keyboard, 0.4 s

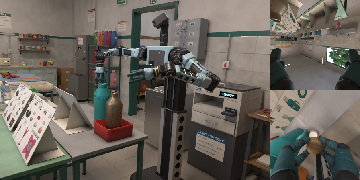R -285 289 1761, 0 100 0, 14 0 99, 22, tips 19 -19 130, 19 19 130, -19 18 130, -19 -19 131. L -21 152 1170, -96 24 11, -11 1 -99, 112, tips 18 86 119, 19 -87 118, -19 -87 119, -19 87 119. Base. Camera 590, 1 19 98, 100 -5 0

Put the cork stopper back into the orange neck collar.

R> d30 r42 s68 q16 x15
